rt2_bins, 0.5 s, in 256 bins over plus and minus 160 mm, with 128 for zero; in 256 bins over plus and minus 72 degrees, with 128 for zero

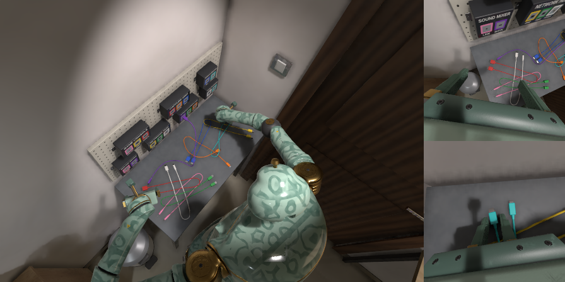R 598 -407 815, 19 -46 -87, -92 -38 0, 25. L 425 254 1061, 47 -18 -87, -35 -94 0, 110. Base. Camera 103 288 2103, 29 -36 -89, -62 -77 11

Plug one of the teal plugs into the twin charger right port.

0 128 131 155 128 128 131 255 128 128 128 128 128 128 0 128 128 128
